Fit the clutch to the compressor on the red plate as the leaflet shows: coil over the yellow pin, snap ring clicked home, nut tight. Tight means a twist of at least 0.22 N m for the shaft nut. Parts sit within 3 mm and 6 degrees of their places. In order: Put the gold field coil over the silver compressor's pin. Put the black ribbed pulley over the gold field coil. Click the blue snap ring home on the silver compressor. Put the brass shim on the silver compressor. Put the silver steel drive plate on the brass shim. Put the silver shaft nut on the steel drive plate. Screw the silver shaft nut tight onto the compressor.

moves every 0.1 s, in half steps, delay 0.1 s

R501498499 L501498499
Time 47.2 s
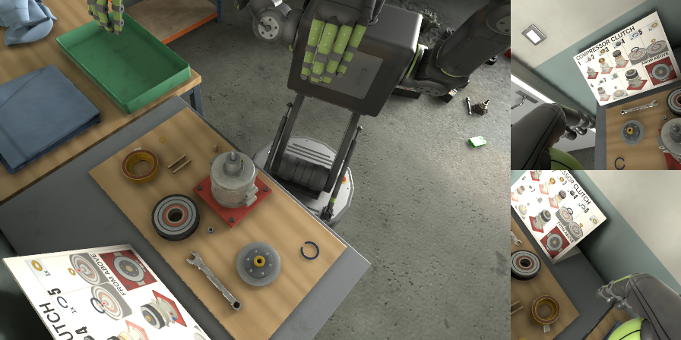C559 R445608400500600500464500407096t515488623i521606624m504606625r487607622l472604602e463603482 L532592359501600500537500593096t515512623i521394624m504394625r487393622l472396602e612573372

hold
R499500501
R493504505497500497500 L504500498
R486508509497498494500e492520509
R481512512495498493500e492522512
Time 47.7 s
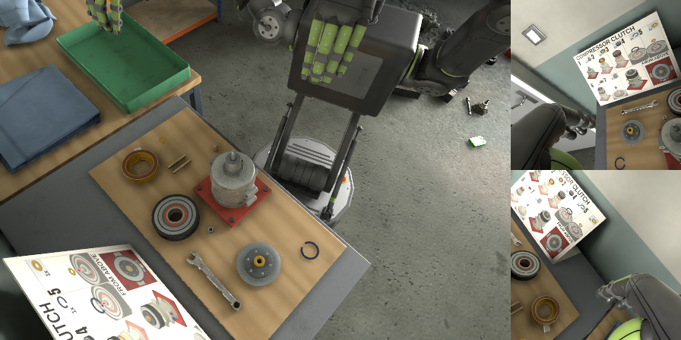C559 R444609401502600498464499407096t515488623i521606624m504606625r487607622l472604602e463605482 L532592359501600500537500593096t515512623i521394624m504394625r487393622l472396602e612573372

R477516514494498492500e491530513
R472520515491496489500e486540512
R470526516490494488500e482546511
R468534511490492488500e480550507
R469540504491490486500e480556504
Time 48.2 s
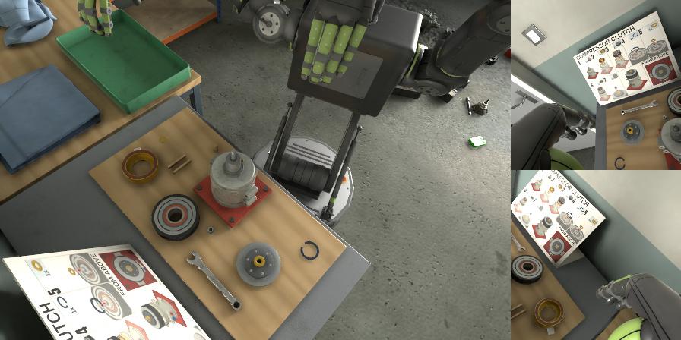C559 R437615404512599491468495405096t515488623i521606624m504606625r487607622l472604602e460614486 L532592359501600500537500593096t515512623i521394624m504394625r487393622l472396602e612573372

R472544499489488485500e477556495
R476546491488486486500e475558488
R479550481488482486500e473558479
R486550471490480488500e473558470
R491550462488478489500e473554464
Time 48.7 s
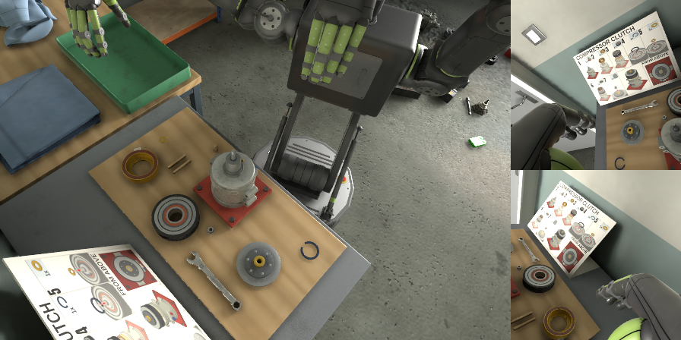C559 R431628401527595483481488403096t515488623i521606624m504606625r487607622l472604602e453630484 L532592359501600500537500593096t515512623i521394624m504394625r487393622l472396602e612574372

R496550453490474491500e477546460
R503544449493474493500
R509542446494472495500e479532449
R512536446494472497500e483520447 Le497498500
R513530447496472502500e486510447
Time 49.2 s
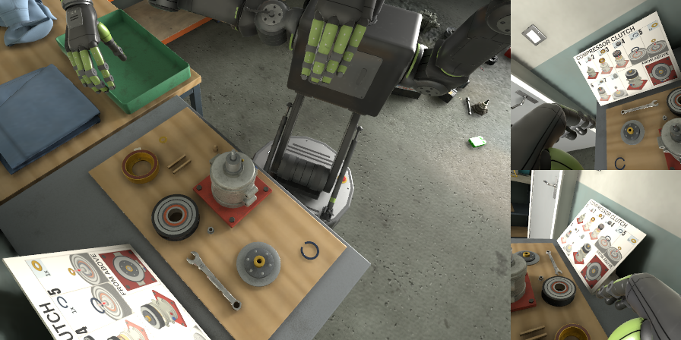C559 R431639390537591483502481402096t515488623i521606624m504606625r487607622l472604602e447641472 L532592359501600500537500593096t515512623i521394624m504394625r487393622l472396602e612573372

R516522444496470504500e487500443 Le497500500
R519518444497472506500e490492445 Le496502502
R519508450498474509500e492486449 Le493504505
R519502455499476513500e495480449
R518496459501476514500e499472453
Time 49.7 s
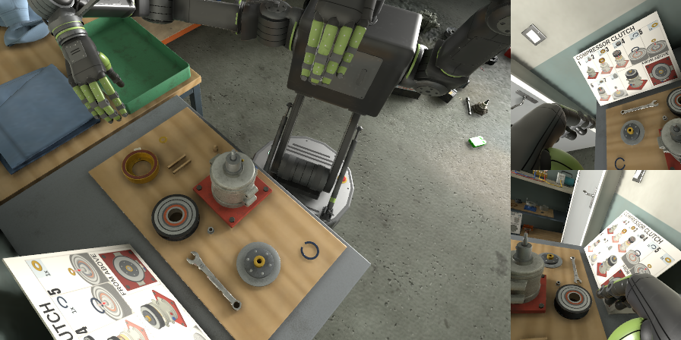C559 R435645375536593491529480406096t515488623i521606624m504606625r487607622l472604602e444641457 L532592359501600500537500593096t515512623i521394624m504394625r487393622l472396602e612573372

R518492462499478516500e501468460
R514486467499480516500e504468463
R510482474499484516500e504462469
R509478478501484517500e509460476
R506476484499486518500e507460477
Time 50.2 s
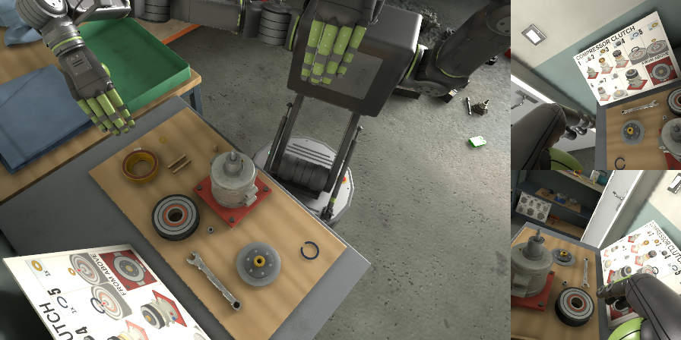C559 R438642365522597498551486415096t515488623i521606624m504606625r487607622l472604602e444632446 L532592359501600500537500593096t515512623i521394624m504394625r487393622l472396602e612573372

R502476489499488518500e509462481
R500474492501492517500e511464485
R500474494501494514500e509464487
R499476499499494513500e508472494
R497478500501494511500e510478495
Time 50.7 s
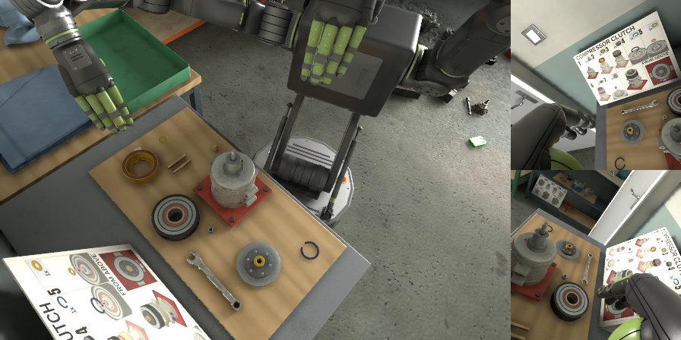C559 R437636363507600500560495420096t515488623i521606624m504606625r487607622l472604602e447622441 L532592359501600500537500593096t515512623i521394624m504394625r487393622l472396602e612573372

R499482501500496508500e507480495
R500484500500498508500e507482498
R501490501
R501494501
hold
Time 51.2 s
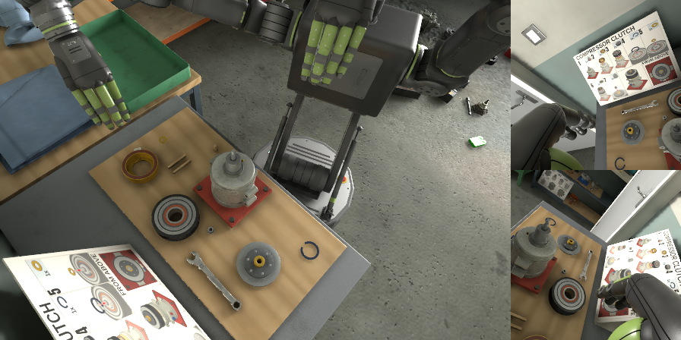C559 R436633363500600500562500421096t515488623i521606624m504606625r487607622l472604602e448617440 L532592359501600500537500593096t515512623i521394624m504394625r487393622l472396602e612573372

hold
hold
hold
R504496501
R506494503
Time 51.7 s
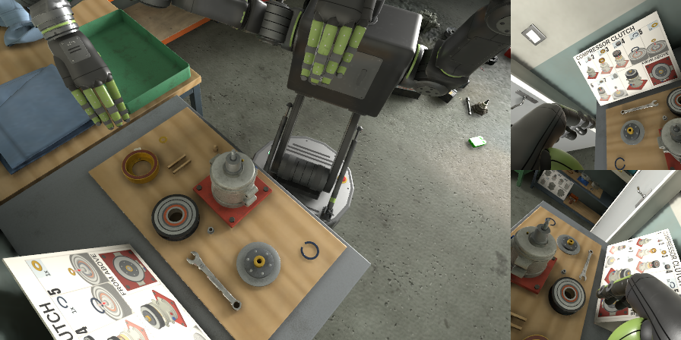C559 R436633363501600500562500421096t515488623i521606624m504606625r487607622l472604602e448617440 L532592359501600500537500593096t515512623i521394624m504394625r487393622l472396602e612573372

hold
hold
hold
R504518501499494501500 L506518487501502501500
R504540501499486501500 L511538473500504503500
